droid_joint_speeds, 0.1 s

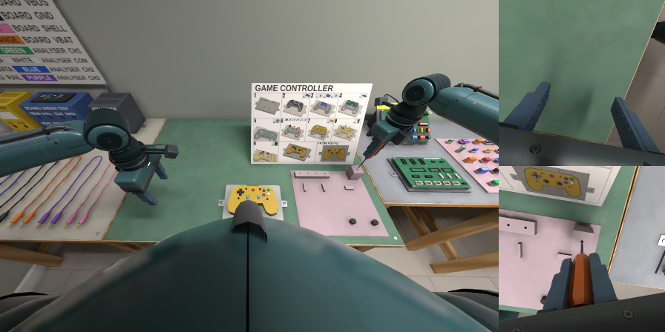R joints 72 66 -74 90 83 -89 2, 475 -401 137, 1 1 -100, 36 -93 0, 19. L joints 74 67 -84 128 80 -87 -31, 349 256 128, 0 0 -100, -100 2 0, 74. Torso joints 417. Base. Head 0 52. Camera 105 0 535, 62 0 -78, -1 -100 0

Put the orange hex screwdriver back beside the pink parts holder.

[-0.03, 0.00, -0.01, 0.00, -0.01, 0.04, -0.01, 1.00, 0.00, 0.00, 0.00, 0.00, 0.00, 0.00, 0.00, 0.32, 0.000, 0.000, 0.000, 0.00, 0.00, 0.00]
